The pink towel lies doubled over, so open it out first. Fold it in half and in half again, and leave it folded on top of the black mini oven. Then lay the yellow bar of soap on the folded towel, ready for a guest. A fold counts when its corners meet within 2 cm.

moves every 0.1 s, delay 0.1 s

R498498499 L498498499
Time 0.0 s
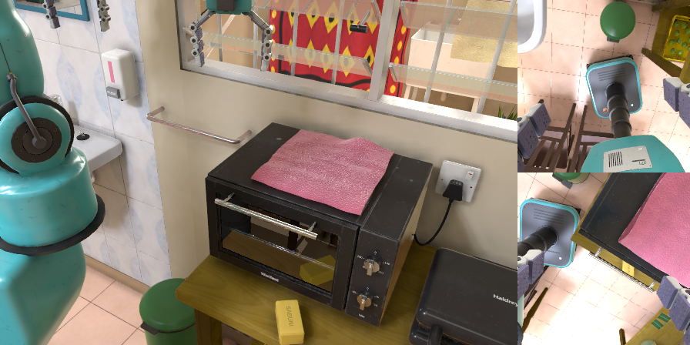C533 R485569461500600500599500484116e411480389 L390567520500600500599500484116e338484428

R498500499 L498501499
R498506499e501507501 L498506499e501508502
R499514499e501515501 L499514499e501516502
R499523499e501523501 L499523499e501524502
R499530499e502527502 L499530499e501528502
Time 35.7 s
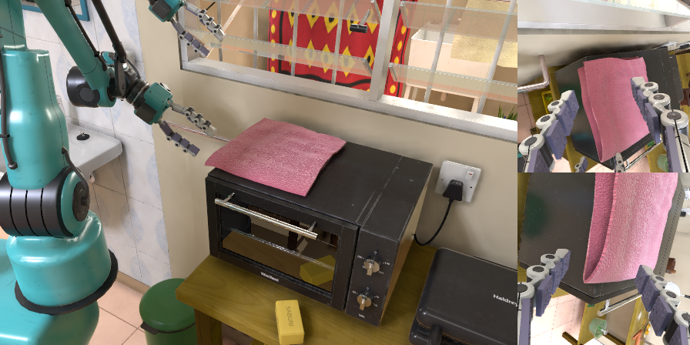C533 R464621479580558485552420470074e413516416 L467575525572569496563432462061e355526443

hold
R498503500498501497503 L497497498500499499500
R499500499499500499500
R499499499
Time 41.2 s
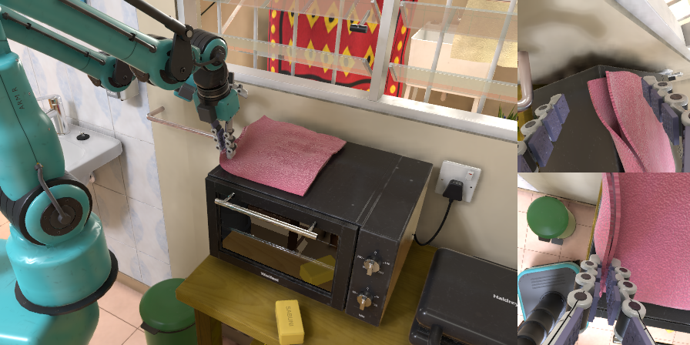C533 R481621469510596524587503450006e409512387 L484618523589546505545415475082e367539452

L504509497500499499503
hold
L499499499500500500500
hold
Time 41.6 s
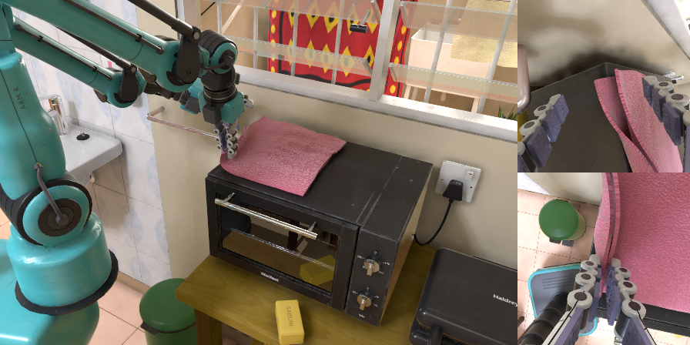C533 R481621469506596527586509450006e410512388 L487624522590543507544413475085e370542454

hold
hold
hold
L505499495
L512500491
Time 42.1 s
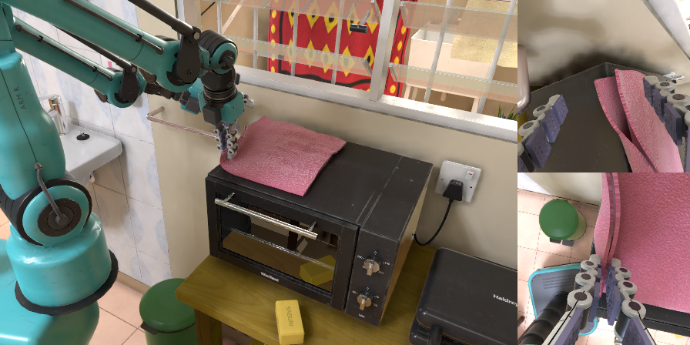C533 R481621469506596527586509450006e410512388 L487624522590543506544413475085e370542454

L520501486
L523501485
L522501486
L519501487
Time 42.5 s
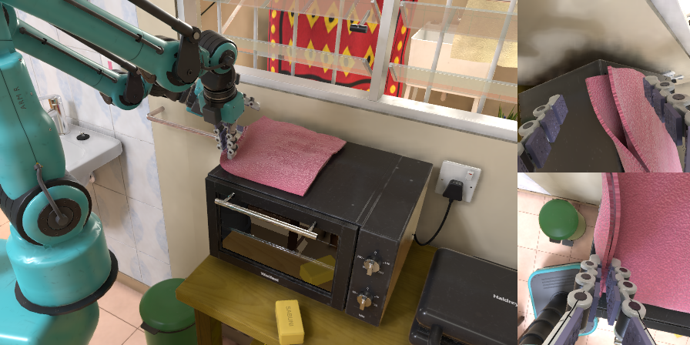C533 R481621469506596527586509450006e410512388 L491624520590544506544414475085e373543453

L512500491
hold
hold
L499498499500500500478
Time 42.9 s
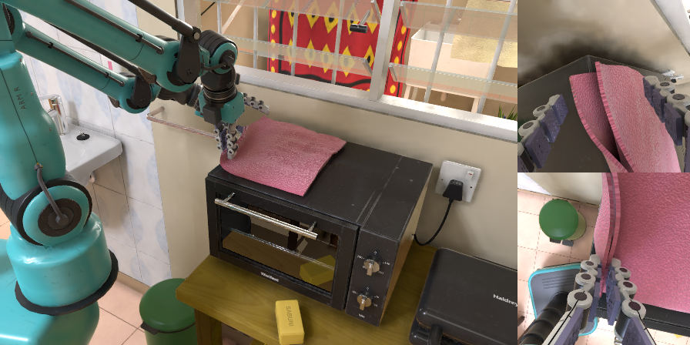C533 R481621469506596527586509450006e410512388 L498625516590544507544414475085e375545452

hold
L498498500
hold
hold
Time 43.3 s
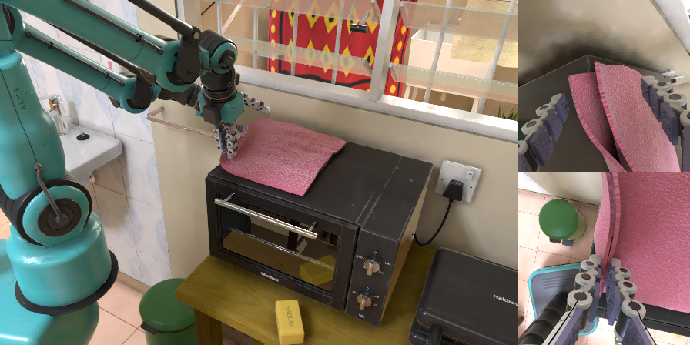C533 R481621469506596527586509450006e410512388 L498625516590544506544414475072e376545452

hold
L498498499500500499479
hold
hold
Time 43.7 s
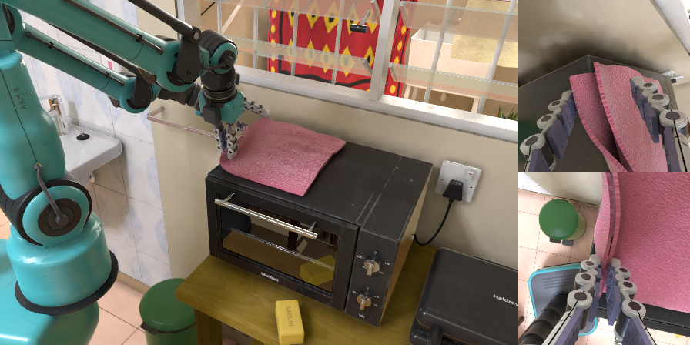C533 R481621469506596527586509450006e410512388 L498625516590544506544414475059e375545452

L498498500
hold
L498498499500500500479
L498498499
